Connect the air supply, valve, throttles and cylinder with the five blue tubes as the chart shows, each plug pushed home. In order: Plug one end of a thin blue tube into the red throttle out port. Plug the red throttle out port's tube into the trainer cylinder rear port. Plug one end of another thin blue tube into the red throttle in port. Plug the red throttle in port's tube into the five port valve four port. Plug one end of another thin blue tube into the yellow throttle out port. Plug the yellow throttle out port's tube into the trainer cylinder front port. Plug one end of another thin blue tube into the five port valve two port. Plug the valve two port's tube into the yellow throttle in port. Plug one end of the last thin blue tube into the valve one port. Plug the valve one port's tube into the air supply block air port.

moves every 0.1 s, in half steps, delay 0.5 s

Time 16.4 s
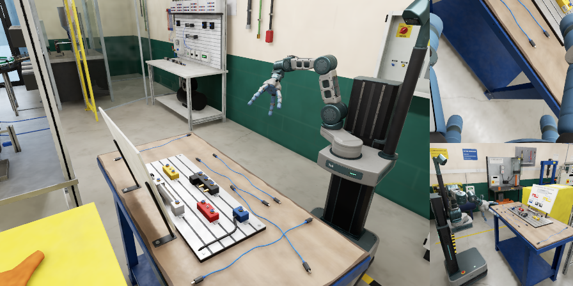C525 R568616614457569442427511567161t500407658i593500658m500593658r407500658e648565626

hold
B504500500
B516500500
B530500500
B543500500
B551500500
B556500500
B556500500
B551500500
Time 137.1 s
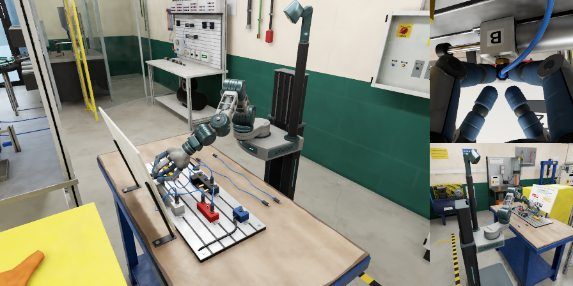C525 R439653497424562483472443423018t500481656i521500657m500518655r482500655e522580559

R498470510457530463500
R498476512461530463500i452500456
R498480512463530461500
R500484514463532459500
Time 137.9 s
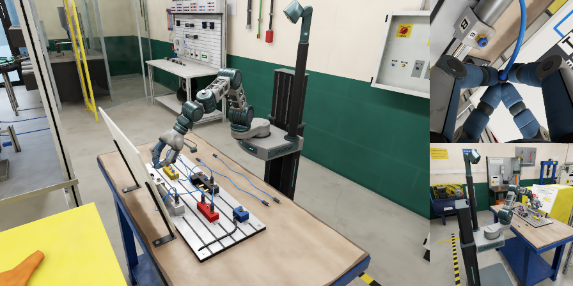C525 R439640500446577467427437473005t500484653i519500656m500508650r492500650e515570577

R498498516473536455500t500527481i452501455
R498502516475536453500
R496506516479534451500
R494512514481534451500t500527482i452501455
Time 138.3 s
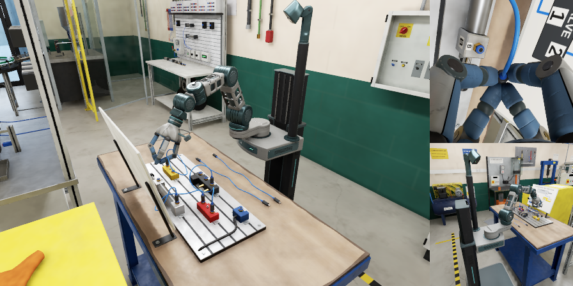C525 R440638503461582459408461507005t500484653i519500656m500508650r492500650e510569584

R494516512483532452500i452501455
R494518510485526456500i452501454
R492524508489518462500i452502454
R494528506491508468500i452502454
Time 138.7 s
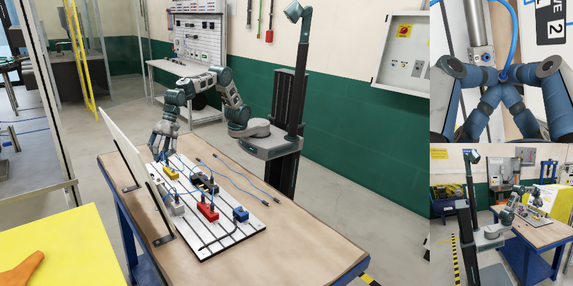C525 R440637506477585452407496537005t500484653i519500656m500508650r492500650e503571588

R496520504494502482500i452502454
Ri452502454
Rt501522486i455502461m500471475r529500475
R500500500500500500500t501518490i461503469m500477482r523500482
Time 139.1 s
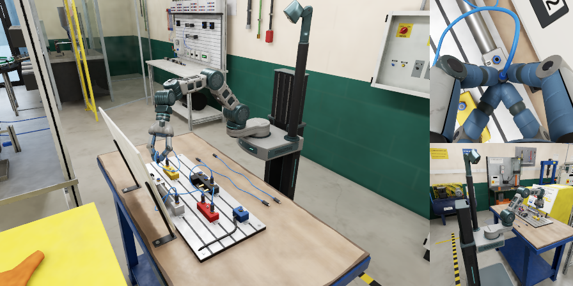C525 R439641508496583445423533555005t500484653i519500656m500508650r492500650e492578590

R498500500t501512495i467503477m500484489r516500489
Rt501508497i473503482m500490493r510500493
Rt501509496i472504481m500489493r511500493
Rt501511495i472504482
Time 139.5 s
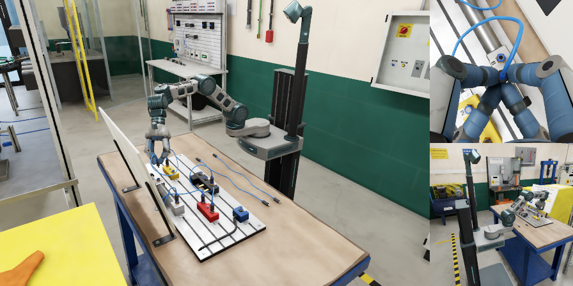C525 R439644509502582443427540555005t500484653i519500656m500508650r492500650e487581590

Ri473504483
Rt501512494i474504483
Rt501513494i474504483
R500502494498500500500t501513494i474504483
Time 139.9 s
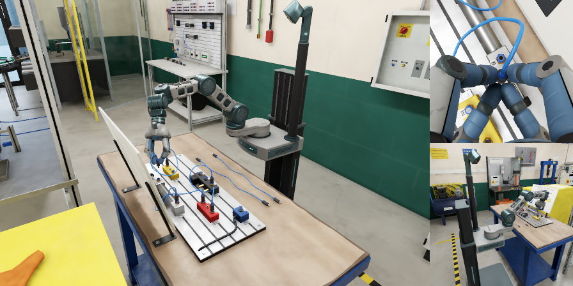C525 R438644509502582443427540555009t500482655i519500656m500509651r491500651e487582590

R501508478494500502500t501513494i474504483
R503514462490500502500t501513494i474504483
R503516460490500502500t501513494i474504484
R501518470492500502500t501513494i474504484
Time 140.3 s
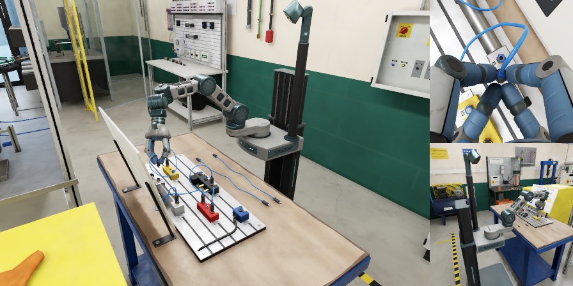C525 R438644509502582443427540555009t500481656i518500656m500509651r491500651e487582590

R500520486t501513494i474504484
R500520496t501513494i474504484
R500516500t501513494i474504484
R500512500t501513494i474504484
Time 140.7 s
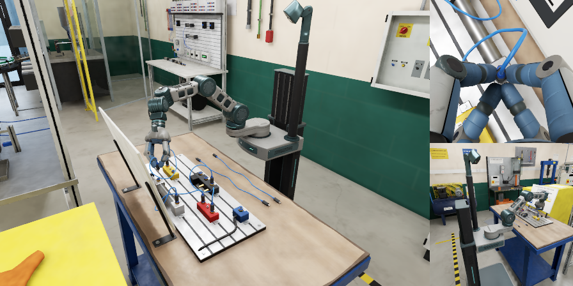C525 R439646502502579439426543553010t500481656i518500656m500509651r491500651e487583588

R500512500t501513494i474504484
R500512500t501513494i474504484
R500514500t501513494i474504484
R500516502t501514493i473503483m500487492r513500492
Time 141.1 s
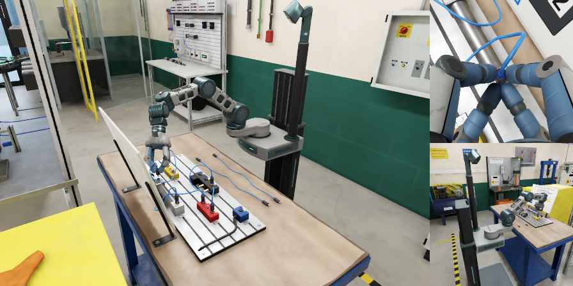C525 R439650500502578437426543552010t500481656i518500656m500509651r491500651e486584587

Rt501517490i468503478m500482488r518500488
Rt501521487i464503472m500478483r522500483
R500510500t501524485i460503467m500473479r527500479
Rt501527483i456503462m500470474r530500474
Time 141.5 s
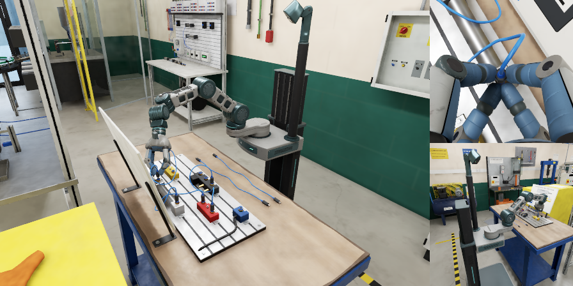C525 R439652500501578437426543552010t500481656i518500656m500509651r491500651e486585586

R500512502t501530479i453502456m500466468r534500468
R500518502t501530479i453502456
R500526504t501530479i454502455
R500532504t501530480i454502456
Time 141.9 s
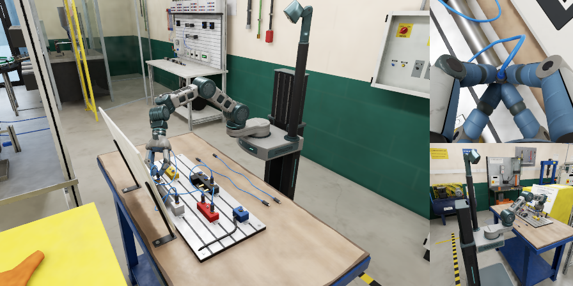C525 R439653500501577437426543551008t500482655i518500655m500509651r491500651e486585587

R500536504t500531478i455500460
R500534504504502498500
hold
hold
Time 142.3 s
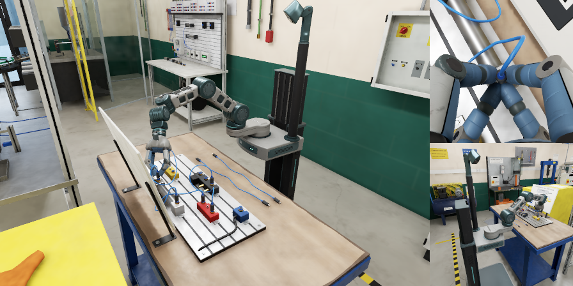C525 R439653500501577436426543551007t500482655i517500655m500508650r492500650e486585587

R500520504
R500514502t500524485i463500472m500473478r527500478
R500506500t500509496i486500493m500490494r510500494
R500500500t500499500i501500500m500501500r499500500
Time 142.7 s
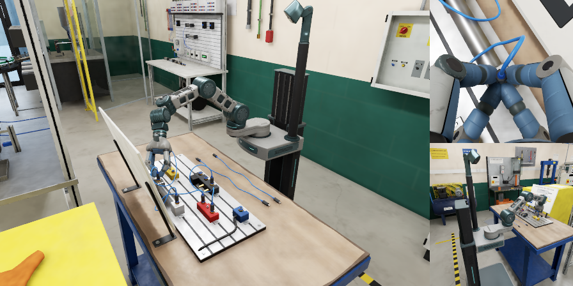C525 R439655500500576435426543551007t500482655i518500655m500508650r492500650e486584587

R500500500t500497500i503500500m500503500r497500500
Rt500496500i504500500m500504500r496500500
Rr498500499
R500498498
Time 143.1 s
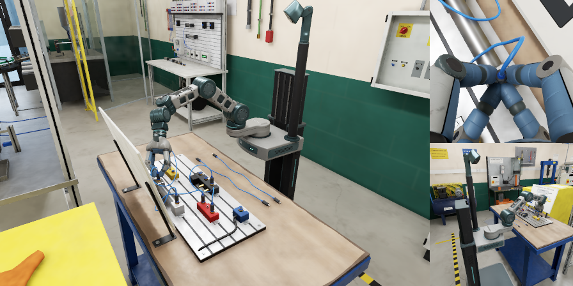C525 R439655500501577436426543552008t500482655i518500655m500509651r491500651e486585586

hold
Ri501500500m500504501r496500501
Rt500498501i503500501m500509504r491500504
Rt500496501i504500501m500511504r488500505
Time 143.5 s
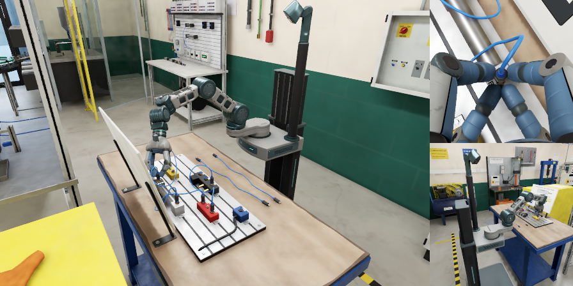C525 R439655500501578437426543552017t500477655i523500656m500513652r487500651e486585586

R500492508t500495502i505500502m500511505r488500505
R502478518502502502500i504500501m500508503
R501458534506502508500t500497501r495500502
R505444544510502514500m500503501r497500501
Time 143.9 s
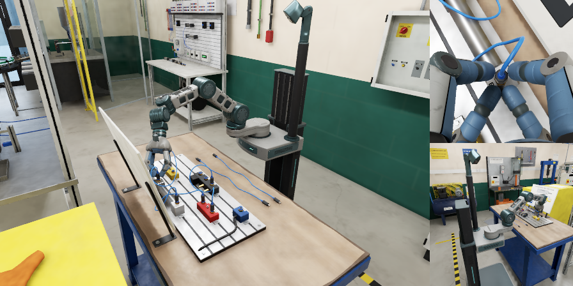C525 R439654500501578437426543552021t500476655i524500656m500517653r484500652e486585586

R509436548517502524500
R513432548527502535500
R525434549537502541500m500501500
R539442555545500541500
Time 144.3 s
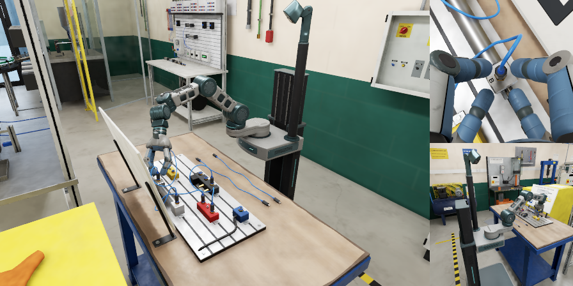C525 R439650504498579438426540554037t500472657i529500657m500527657r473500657e489580589

R560452566551500535500
R584466576553498525500e600476505
R598480581552498515500e584484506
R602494583548496505500e570490502
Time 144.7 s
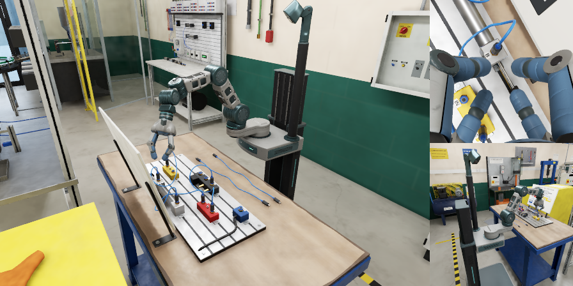C525 R441636515478585453420512559039t500470657i529500657m500529658r471500657e507568593

R602512581550492499500
R598532577554488495500
R584550566558484494500
R567564554560478494500
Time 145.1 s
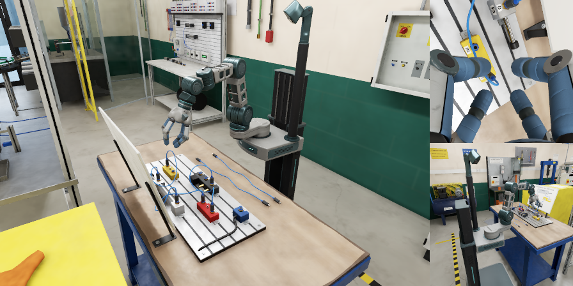C525 R456628531461590483420476555040t500470657i529500657m500529657r471500657e528562596

R549568539558472496500
R535564527552472495500
R524554519544474495500
R516544512536478497500
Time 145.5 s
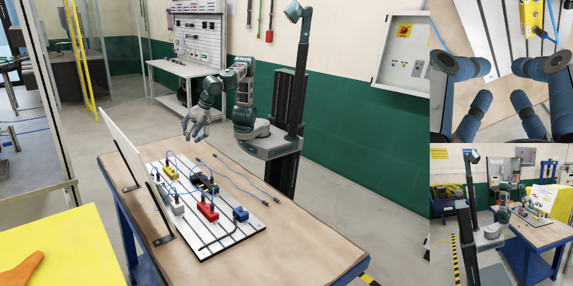C525 R476634549462592513415460536040t500470657i529500657m500529657r471500657e538561594

R510530508522484499500
R506514502510494498500
hold
hold
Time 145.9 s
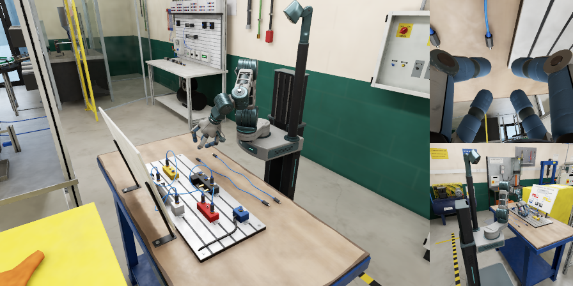C525 R484647556459583539410456502040t500470657i529500657m500529657r471500657e539563581

hold
hold
R488516514506500508500
R477532527514500514500
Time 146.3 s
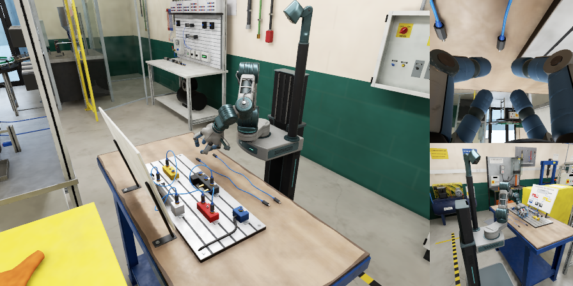C525 R485651557457579544410457491040t500470657i529500657m500529657r471500657e540565575

R475542529518500516500
R479544525518500518500
R483544522512500514500
R486544516506500506500
R488540514502500502500
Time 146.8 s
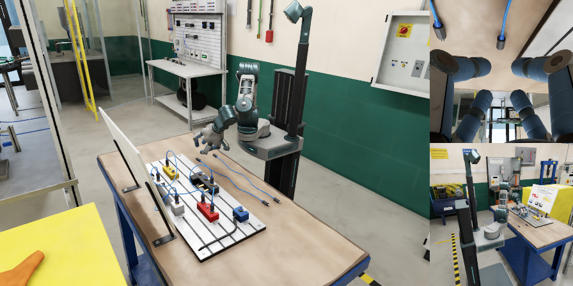C525 R484653559455576547412454489040t500470657i529500657m500529657r471500657e539566572

R492534508
R498524502t500503499i495500498m500495498r505500498
R502516500t500505500i496500500m500495500r504500500
R502512498
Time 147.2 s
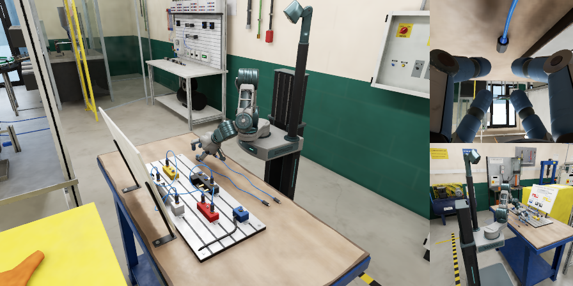C525 R479662564447565555417446484040t500470657i529500657m500529657r471500657e537571563

R502510498t500501500i497500499m500496499r503500499
R500512498t500504498i491500497m500489496r511500496
R500514498t500507497i487500495m500484493r516500493
Rt500505498m500487494
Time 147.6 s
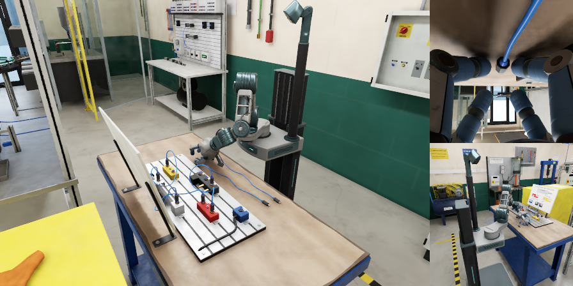C525 R478668566447564555418445484036t500473656i527500656m500527657r473500657e536574560

Rr508500497
Ri491500496m500498499r502500499
hold
hold
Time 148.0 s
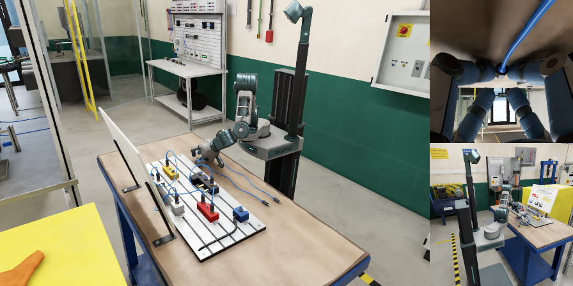C525 R478670566447564555418445484017t500480654i520500654m500517654r483500654e535574559

R500504498
R500496496
R500482492500496502500
R500464486500490504500
R503440476496484504500t500502500i495500499m500503502r497500502
R505422462494478504500t500499501i499500500m500507503r493500503
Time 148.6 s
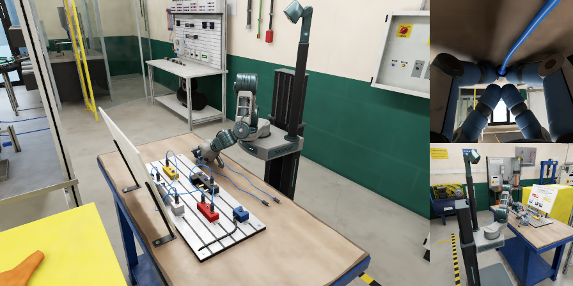C525 R478670565447564555418446484012t500480654i519500655m500511652r488500651e536574559

R508416438492464504500
R506422416492452502500t500502499i497499498m500503501r497500501
R507442396496444500500t500504498i495499497m500499499r502500499
R505466386498438498500i494499497m500496498r504500498
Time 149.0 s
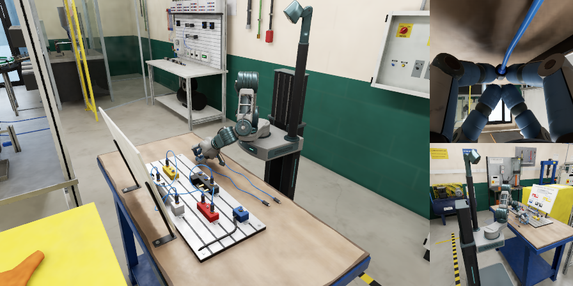C525 R478660561441564548420443478015t500479655i520500655m500513652r487500652e539571564

R505488384502436496500t500505498i493499497m500495498r505500498
R505502392506436496500t500506498i492499497m500495498r505500498
R504516406508444496500t500506497i491499496m500495498r505500498
R504528422508452494500t500507497i490499496m500496498r504500498
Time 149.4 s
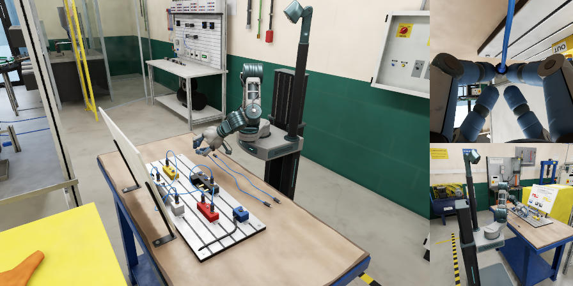C525 R480646541428566521433442454019t500479656i520500655m500517654r483500654e545565574

R501534444506466494500i490499496m500496499
R501534464502478494500t500507497i490499496r503500499
R500522482i490499496
R500508496500496498500i490498496
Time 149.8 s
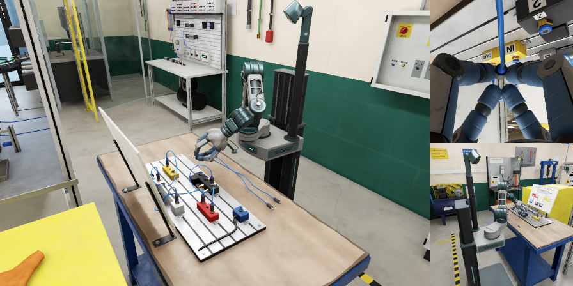C525 R481647519427568493457447427013t500479655i519500655m500512652r488500652e544565575

R500502500t500506498i493498497m500500499r501500500
Rt500503499i498498499m500504502r496500502
Rt500501500i500498500m500507503r494500503
R502502500t499500500i501498500m500507503r493500503
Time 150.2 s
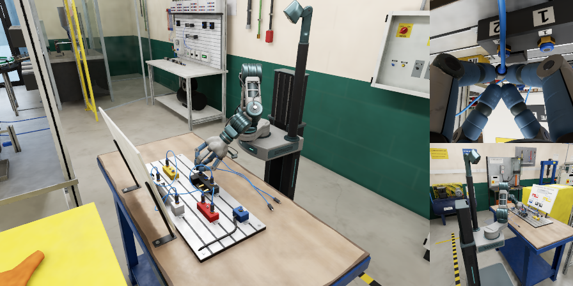C525 R481653512430570485466450421013t500479655i519500655m500511652r489500652e542566573

R504506500500500502500i501498500
R502508500i500498500
R502508500498500504500t500502500i499498500
R502508502498500506500i498498500
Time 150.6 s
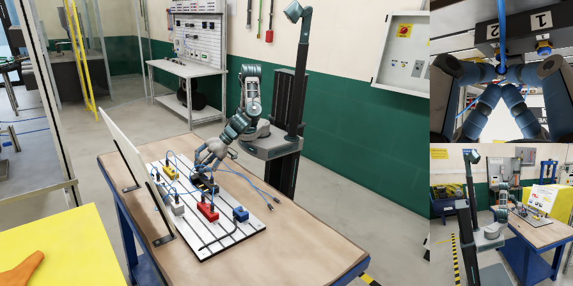C525 R481653512431571485466450420016t500479656i520500656m500514653r486500653e542566573

R502506500500500508500i498498499
R502508500500500508500t499500500i499498500
R502512502498500510500i499499500
R502514502498500510500i500499500m500501501r499500501
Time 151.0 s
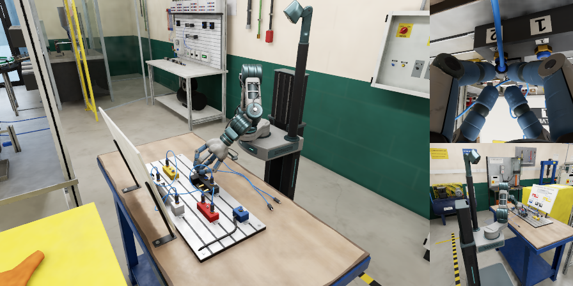C525 R481654512430569485467449421021t500479656i522500656m500519655r481500655e543566572

R502512500498500508500t500499500i499499500
Ri499499500
Ri499499500
R500508498i499499500
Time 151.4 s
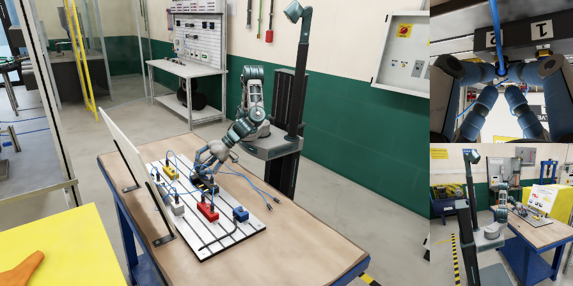C525 R482656512425565484470446421020t500480656i521500657m500519655r481500655e545568569

hold
hold
Ri499499500
R500504500498500498500t500503499i492498497m500494497r506500497
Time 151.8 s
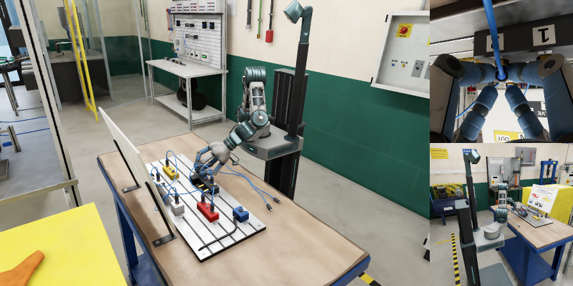C525 R482656512423561483472444422021t500480656i521500656m500520656r480500656e546568567

R500486502490502494500t500514493i475499486m500476486r524500486
R500466502480506487500t500526483i459499469m500461470r539500470
R500456504468514481500t500532477i453499458m500460464r540500464
R500460508461522475500t500527482i460499467m500471475r530500475
R500468508457526469500t500521488i466499475m500477483r523500483
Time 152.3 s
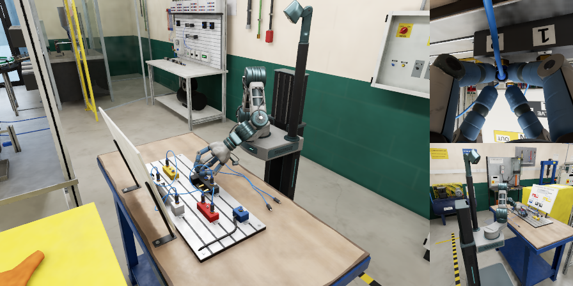C525 R482656512423562483472444422021t500480656i521500656m500520656r480500656e545568568

R500470508455530467500t500522487i464499473m500475481r525500481
R500474510455532465500t500526483i460499467m500471475r529500475
R502478510457532463500t500529480i456499461m500467470r533500470
R502482512459534461500t500531479i455499459m500466468r535500468
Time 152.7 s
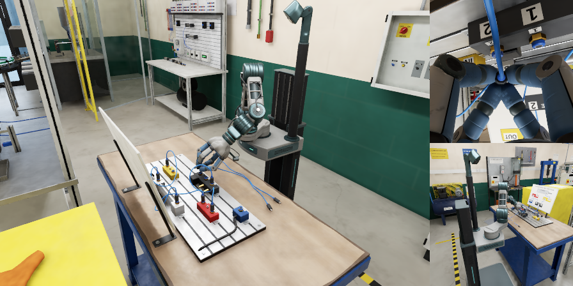C525 R482649513430567476457433439007t500482654i518500655m500508650r491500651e543563580

R502484512459536461500t500530479i455499459
R502488514463536461500i455499459
R504490516465536459500
R504494516467536457500
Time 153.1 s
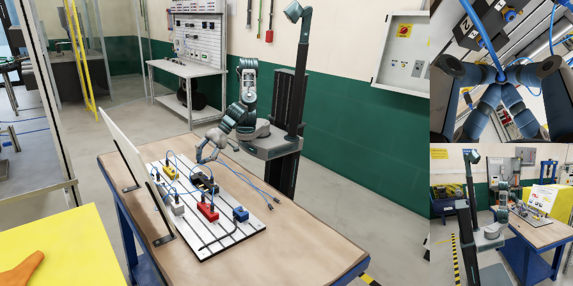C525 R483643514442574467430434475007t500482654i518500655m500508650r491500651e540561593

R502496516469538455500
R500500516471538455500
R500502514471538455500
R500506514475538453500i455499458
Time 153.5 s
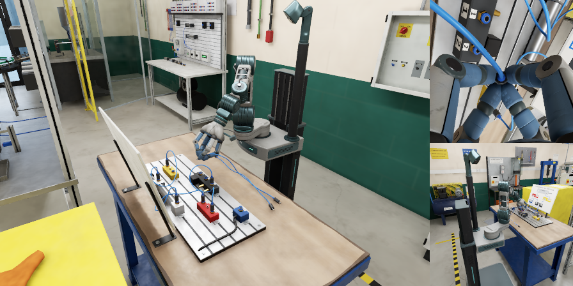C525 R484641517453579461413452508007t500482654i518500655m500508650r492500651e538560604

R498510514477538451500i455499458
R496514512479536453500i455499458
R496516510483530456500i455499458
R496522508487520462500i455499458
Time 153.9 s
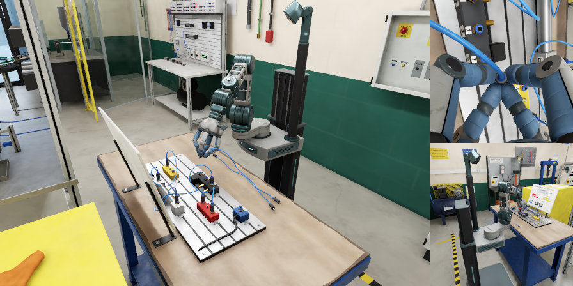C525 R485641520467582453410487541007t500482654i518500655m500508650r492500651e537560610

R494524506491512470500i455499458
R496516502494506484500t500528482i457499463m500469472r532500472
Rt500523486i462498471m500474479r526500479
Rt500520489i466498475m500477483r523500483
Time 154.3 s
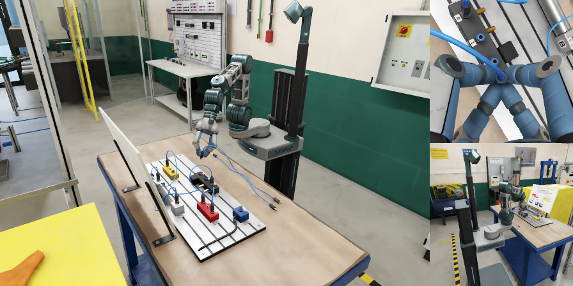C525 R485643522482583447427524563007t500482654i518500655m500508650r492500651e533560611

Rt500521488i465498474
Ri465498474
Ri465498474r524500482
Ri465498474
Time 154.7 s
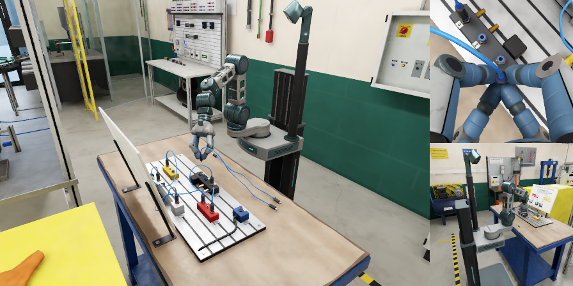C525 R484647523492582443438540567007t500482654i518500655m500508650r491500651e528560610

R500500498i465498474
Ri465498474
Ri465498474
Ri465498474
Ri465498474
R498504490498500500500i465498474
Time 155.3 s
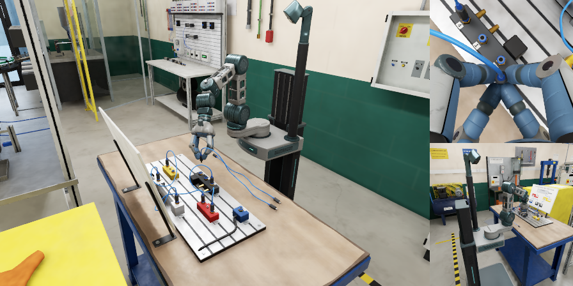C525 R484647523492582443438540567008t500482655i518500655m500508651r491500651e528560610

R497510470494500502500i465498474
R495514460492500504500i465498474
R495518464492500504500i465498474
R497518478494500504500t499524486i461498469m500473478r528500478
R500520492i462498470m500474479r527500479
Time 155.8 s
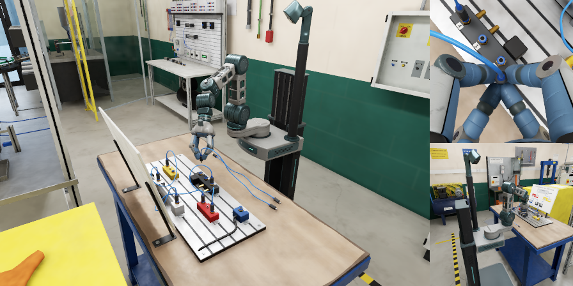C525 R484647521492581442438541567008t500482655i518500655m500508651r491500651e527560609

R502520500t499521488i465498474m500477482r524500482
R500514500t499521488i465497474
R498512500t499521488i465497474
R500512500t499521488i465497474
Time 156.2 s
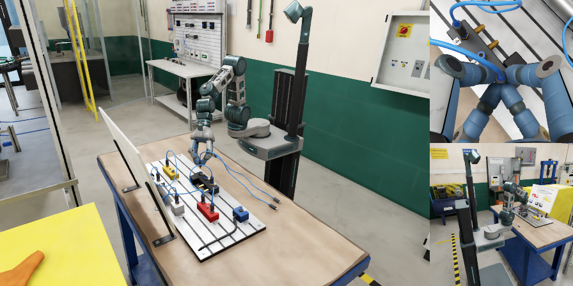C525 R483651514490578439437542565008t500482655i518500655m500508651r491500651e524561603

R500514502t499521488i465497474
R500516502t499521488i465497474
R500516500t499522487i463497471m500475480r526500480
Rt499526484i459498466m500471475r530500475
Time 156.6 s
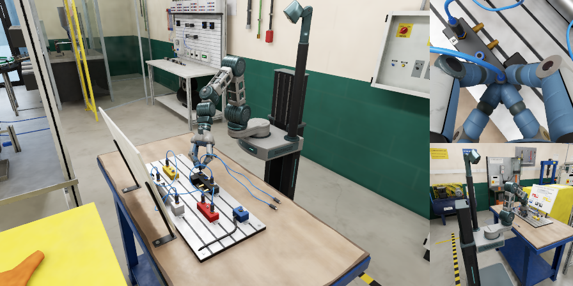C525 R483654514490578439436542564008t500482655i518500655m500508651r491500651e523562602

Rt499529481i456498460m500467470r533500470
Rt499530479i454498457m500466468r535500467
Ri454498457
R500514502t499530480i455498458
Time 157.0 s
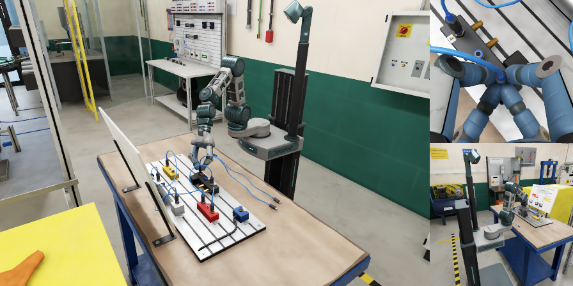C525 R483656514490578438436543564008t500482655i518500655m500508651r491500651e522562601

R500522502t499529480i455498457
R500528504t499529480i455498457
R502534504t500531478i455500460r534500468
R502534502
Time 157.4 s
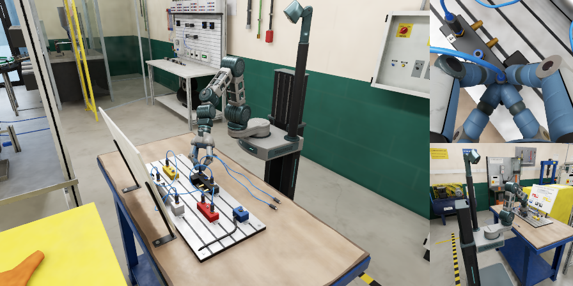C525 R483656514490578438436543564007t500482654i517500655m500508650r491500651e522562601

hold
hold
R500522502
R500514502t500524485i463500472m500473478r527500478
